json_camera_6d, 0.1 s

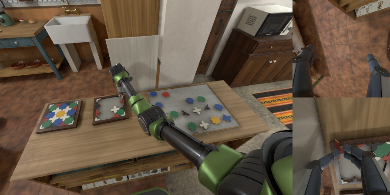R -174 -39 895, 1 69 72, 21 70 -68, 8, tips 0 -12 145, 12 12 147, -12 13 146. L -509 615 587, -44 58 69, 89 37 26, 126, tips 0 75 145, 12 -74 147, -12 -74 146. Base. Head -12 47. Camera 1499, 0 -68 -73
{"right": {"position": [-0.174, -0.039, 0.895], "rotation": [0.977, -0.159, 0.139, 0.211, 0.702, -0.680], "gripper": 0.008, "thumb": [0.000, -0.012, 0.145], "index": [0.012, 0.012, 0.147], "middle": [-0.012, 0.013, 0.146]}, "left": {"position": [-0.509, 0.615, 0.587], "rotation": [0.100, -0.730, 0.676, 0.892, 0.366, 0.264], "gripper": 0.126, "thumb": [0.000, 0.075, 0.145], "index": [0.012, -0.074, 0.147], "middle": [-0.012, -0.074, 0.146]}, "base": [0.000, 0.000, 0.000], "head": [-0.210, 0.822]}

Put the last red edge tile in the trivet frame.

{"right": {"position": [-0.180, -0.040, 0.896], "rotation": [0.973, -0.170, 0.158, 0.232, 0.700, -0.675], "gripper": 0.000, "thumb": [0.000, -0.003, 0.141], "index": [0.012, 0.005, 0.143], "middle": [-0.012, 0.004, 0.143]}, "left": {"position": [-0.508, 0.615, 0.587], "rotation": [0.100, -0.730, 0.677, 0.892, 0.367, 0.264], "gripper": 0.126, "thumb": [0.000, 0.075, 0.145], "index": [0.012, -0.074, 0.146], "middle": [-0.012, -0.074, 0.146]}, "base": [0.000, 0.000, 0.000], "head": [-0.209, 0.822]}
